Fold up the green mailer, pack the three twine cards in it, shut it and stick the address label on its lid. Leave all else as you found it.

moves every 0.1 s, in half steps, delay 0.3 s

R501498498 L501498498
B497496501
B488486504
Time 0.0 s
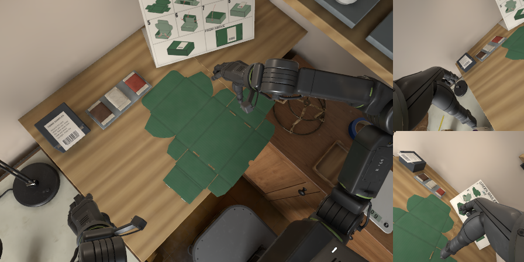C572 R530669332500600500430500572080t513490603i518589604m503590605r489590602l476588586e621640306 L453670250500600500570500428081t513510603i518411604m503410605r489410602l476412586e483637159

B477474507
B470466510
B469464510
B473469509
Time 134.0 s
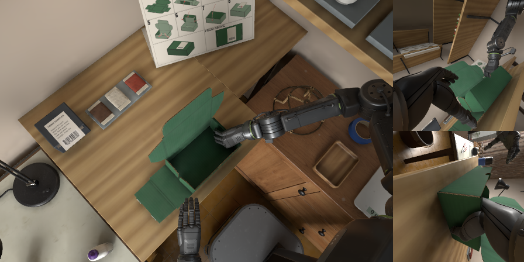C572 R534732319457575550429506430004t513529604i517546605m504545606r490544601l478544591e637671326 L510713252500559581499581441081t513511603i518411604m503410606r490410602l477415587e501682133

L473520477t500488501i500511500m500512500r500511500l500510503
L471522475503500500500t500489500i500504500m500512500r500511500l500504501
L470522477503500500500t500496500i500504500m500505500r500505500l500502500
L471522478t500496500m500505500r500505500
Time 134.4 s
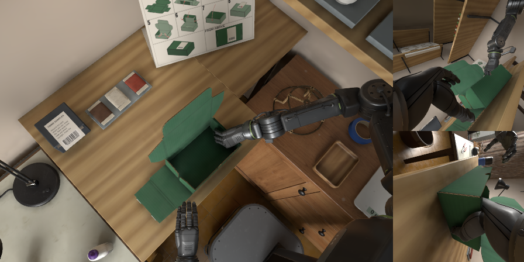C572 R534732319457575550429506430004t513529604i517546605m504545606r490544601l478544591e637671326 L507715249500558581500581442063t513500605i518426605m503421605r490422602l477426592e501680132

L478522486t500499500i499500500m500501500r500503500
L483524496t500491500i500503500m500503500
L486526504t500499500i500501500
L489528507t500496500i500503500m500502500
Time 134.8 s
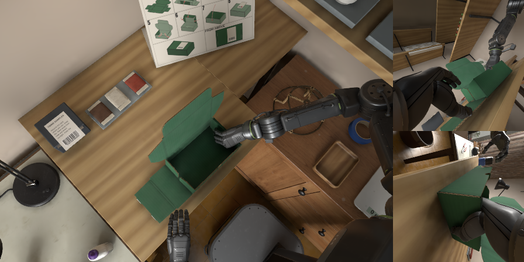C572 R534732318457575550429506430004t513529604i517546605m504545606r490544601l478544591e637671326 L502718246501557582500582443053t513494605i518430605m503428605r490428602l477428592e501678132

L489526507t500501500i500499500
L488524511
L478520523i500499500
L466514540
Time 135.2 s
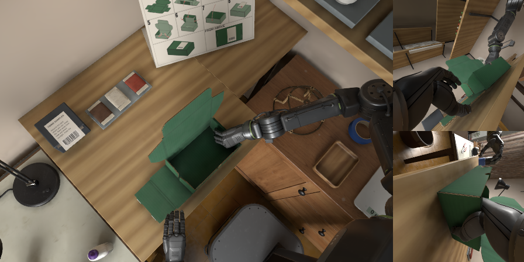C572 R534732319457575550429506430004t513529604i517546605m504545606r490544601l478544591e637671326 L499723246501557582500582443047t513490605i518431605m503430605r490430602l477428592e500680133

Rt500526488 L459510552
L459506554
R502508504506500500500 L472504539
R500512503510500495500 L486496520
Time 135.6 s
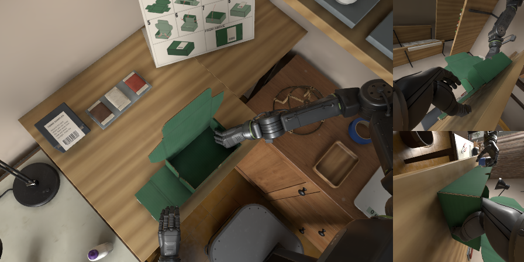C572 R534732318457575550429506430004t513529604i517546605m504545606r490544601l478544591e637671326 L494727252501557582500582443047t513490605i518430605m503431605r490430602l477428592e499685139

R502514501512498492500 L494470508499502502500
R500516500512498492500 L495440509497508500500
R500516503510500495500 L502424520497512500500
Rt504527487i500486493 L513420532494514500500t499500499
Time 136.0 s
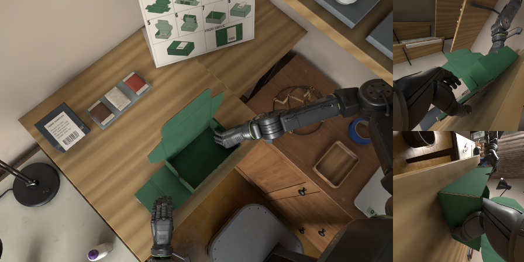C572 R534732318459575552429510430004t512529604i517546605m504545605r490544601l478544591e636671326 L490726257501558582500582442048t513491605i518430605m503431605r490430602l477428592e497686143

L525426542492516501500t499499499
L534432550492516501500
R505516504 L544444556492518501500
Ri495488495 L550456561493518502500t500496500
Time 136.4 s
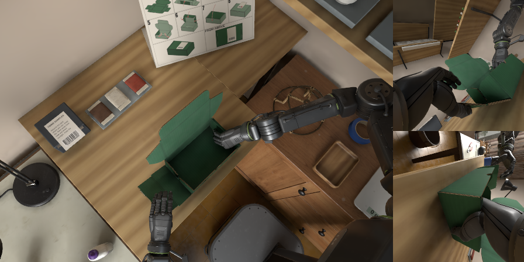C572 R534732318461575554430514430004t513529604i520546605m504545605r490544601l478544591e634670327 L491715261506560580496580441050t513493604i518430605m503431605r490430602l477428592e495681144

L555474565494520500500
L558490568497520500500
R505516504 L558504570499520502500t500497501
L557516566499518502500
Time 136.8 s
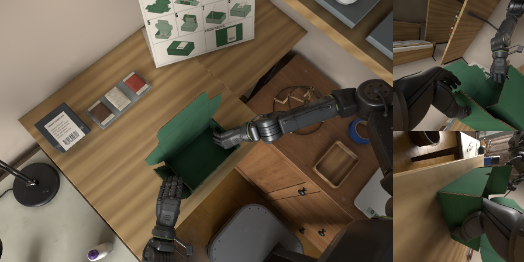C572 R534732318461574555430514430004t514528604i521545605m504544605r490543601l478544591e634671326 L500705271515564576488577437049t512492604i518430605m503431605r490430602l477428592e489676153

L547538553500516500500
L534556540t502495500
L520550522500506500500t503497500
L506522505497500500500t503500500
